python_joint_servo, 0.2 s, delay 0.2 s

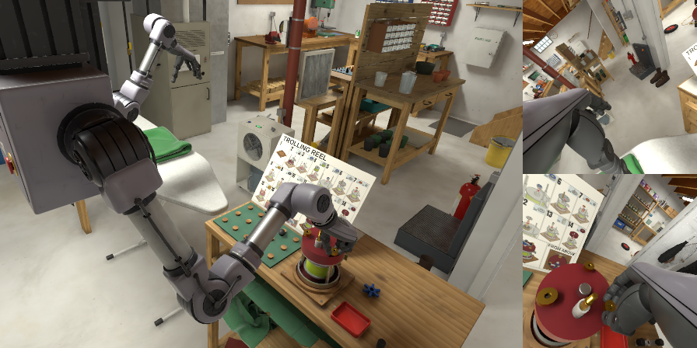R joints 11 24 109 8 -85 29, 515 -418 158, 1 1 -100, 91 -40 0, 14, tips 12 34 123, 22 62 125, 5 64 125, -11 40 60, -27 38 55. L joints 53 27 97 28 -112 3, 593 425 416, 0 0 -100, -100 0 0, 96, tips 15 12 123, 26 -105 124, 5 -106 125, -16 -106 122, -40 -102 103. Torso joints 804. Base. Camera -148 -771 805, 61 60 -51, 73 -68 7
right.servo_j([0.188, 0.413, 1.901, 0.141, -1.491, 0.499])
right.gripper.move(0.014)
right.move_thumb(0.012, 0.034, 0.123)
right.move_index(0.022, 0.062, 0.125)
right.move_middle(0.005, 0.064, 0.125)
right.move_ring(-0.011, 0.040, 0.060)
right.move_little(-0.027, 0.038, 0.055)
left.servo_j([0.923, 0.473, 1.689, 0.492, -1.953, 0.058])
left.gripper.move(0.096)
left.move_thumb(0.015, 0.012, 0.123)
left.move_index(0.026, -0.105, 0.124)
left.move_middle(0.005, -0.106, 0.125)
left.move_ring(-0.016, -0.106, 0.122)
left.move_little(-0.040, -0.102, 0.103)
torso.move(0.804)
base.move(0.000, 0.000, 0.000)

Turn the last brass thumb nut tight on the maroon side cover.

right.servo_j([0.267, 0.255, 1.814, -0.199, -1.623, 0.741])
right.gripper.move(0.000)
right.move_thumb(0.019, 0.054, 0.115)
right.move_index(0.021, 0.049, 0.121)
right.move_middle(0.005, 0.052, 0.120)
right.move_ring(-0.011, 0.041, 0.057)
right.move_little(-0.027, 0.039, 0.052)
left.servo_j([0.921, 0.474, 1.691, 0.494, -1.954, 0.060])
